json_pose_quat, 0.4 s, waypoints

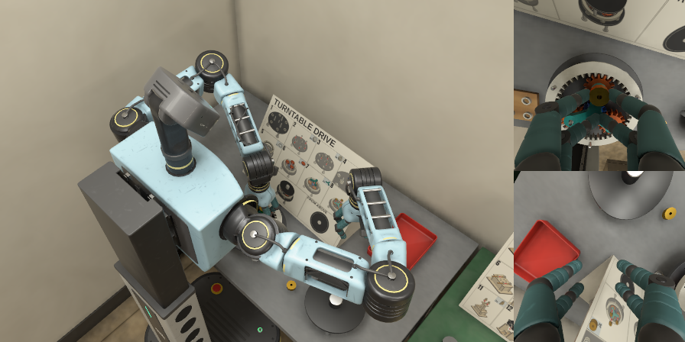R 363 -296 150, 0 0 -100, -71 70 0, 46, tips 19 -31 131, 19 31 131, -19 31 131, -19 -31 131. L 249 -46 106, 0 0 -100, 18 -98 0, 19, tips 19 17 131, 19 -18 130, -19 -4 127, -19 6 127. Base. Camera -288 -620 1310, 42 45 -79, 70 -71 -4
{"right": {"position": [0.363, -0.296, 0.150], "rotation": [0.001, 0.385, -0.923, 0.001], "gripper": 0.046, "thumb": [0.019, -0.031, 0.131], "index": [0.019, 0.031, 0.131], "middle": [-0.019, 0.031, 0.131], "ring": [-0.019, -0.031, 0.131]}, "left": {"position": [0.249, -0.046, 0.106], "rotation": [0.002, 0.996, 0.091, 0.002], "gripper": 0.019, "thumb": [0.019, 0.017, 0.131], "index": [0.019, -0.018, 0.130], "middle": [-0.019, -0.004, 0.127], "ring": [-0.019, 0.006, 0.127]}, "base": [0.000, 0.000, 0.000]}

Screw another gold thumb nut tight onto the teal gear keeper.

{"right": {"position": [0.363, -0.296, 0.151], "rotation": [0.000, 0.385, -0.923, 0.001]}, "left": {"position": [0.247, -0.046, 0.106], "rotation": [0.001, 0.998, 0.070, 0.001], "gripper": 0.004, "thumb": [0.018, -0.009, 0.118], "index": [0.022, 0.018, 0.108], "middle": [-0.019, 0.018, 0.111], "ring": [-0.019, -0.017, 0.112]}}
